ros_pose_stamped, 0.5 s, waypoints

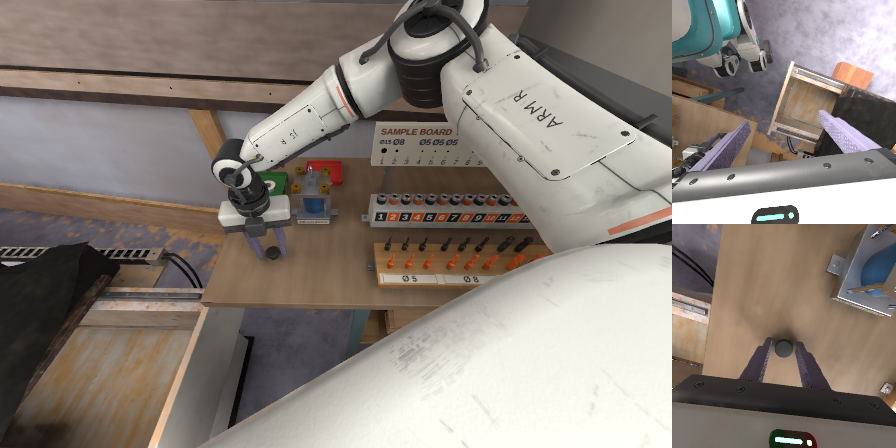R 479 -29 18, 0 0 -100, -30 -95 0, 44. L 318 305 345, 0 0 -100, 0 100 0, 128. Base. Head -26 50. Camera 139 -34 488, 57 -29 -77, -45 -90 0
right_pose: {position: {x: 0.4795, y: -0.0291, z: 0.0182}, orientation: {x: 0.988, y: -0.154, z: 0.002, w: 0.002}}
right_gripper: {position: 0.0442}
left_pose: {position: {x: 0.3180, y: 0.3050, z: 0.3446}, orientation: {x: -0.001, y: 1.000, z: 0.000, w: 0.000}}
left_gripper: {position: 0.1280}
base: {forward: 0.0000, left: 0.0000, turn_left: 0.000}
head: {pan: -0.462, tilt: 0.874}

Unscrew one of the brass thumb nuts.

right_pose: {position: {x: 0.4791, y: -0.0298, z: 0.0733}, orientation: {x: 0.988, y: -0.154, z: 0.003, w: 0.002}}
left_pose: {position: {x: 0.3183, y: 0.3051, z: 0.3441}, orientation: {x: -0.001, y: 1.000, z: 0.000, w: 0.000}}
base: {forward: 0.0002, left: 0.0001, turn_left: 0.001}
